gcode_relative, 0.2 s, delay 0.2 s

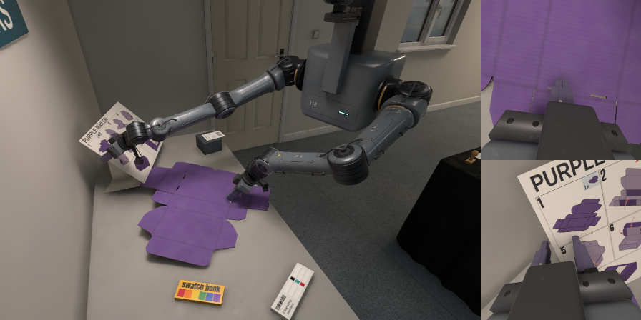R 782 -555 191, 42 -67 -61, -85 -53 1, 42. L 450 -181 20, 37 -46 -81, -79 -61 -1, 0. Base. Camera 1001 453 760, -58 -60 -55, -73 68 2

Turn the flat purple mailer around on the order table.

T1 G91 G1 X-3.5 Y5.2 Z-2.3 A0.0 B0.0 C0.0 S41.7
T2 G91 G1 X0.0 Y0.0 Z0.0 A0.0 B0.0 C0.0 S5.0
